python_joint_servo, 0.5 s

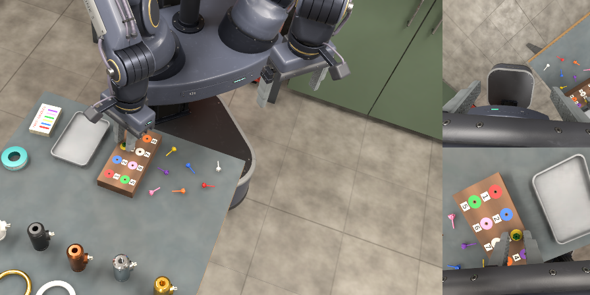R joints 32 2 22 128 -35 48 78, 317 -313 45, 4 -9 -99, -91 -42 0, 22. L joints -41 35 -2 68 -14 90 40, 446 -24 234, 0 0 -100, 0 -100 0, 110. Torso joints 404. Camera 926 -520 972, -46 35 -82, 44 89 13
right.servo_j([0.564, 0.037, 0.388, 2.239, -0.614, 0.837, 1.364])
right.gripper.move(0.022)
left.servo_j([-0.710, 0.607, -0.038, 1.191, -0.249, 1.568, 0.705])
left.gripper.move(0.110)
torso.move(0.404)

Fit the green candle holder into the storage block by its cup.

right.servo_j([0.565, 0.051, 0.384, 2.245, -0.632, 0.821, 1.378])
right.gripper.move(0.019)
